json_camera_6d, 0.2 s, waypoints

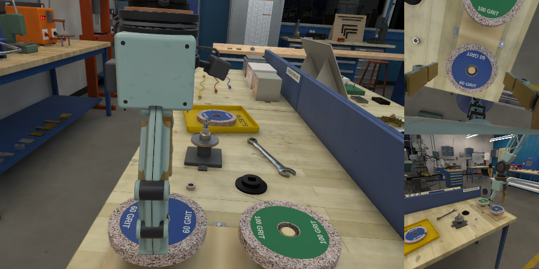R -63 103 423, -6 92 38, 7 38 -92, 168. Base. Camera 358, 6 -92 -38
{"arm": {"position": [-0.063, 0.103, 0.423], "rotation": [0.996, 0.027, 0.088, 0.071, 0.382, -0.922], "gripper": 0.168}, "base": [0.000, 0.000, 0.000]}

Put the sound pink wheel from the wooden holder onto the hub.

{"arm": {"position": [-0.063, 0.104, 0.424], "rotation": [0.996, 0.027, 0.087, 0.070, 0.383, -0.921], "gripper": 0.168}, "base": [0.000, 0.000, 0.000]}
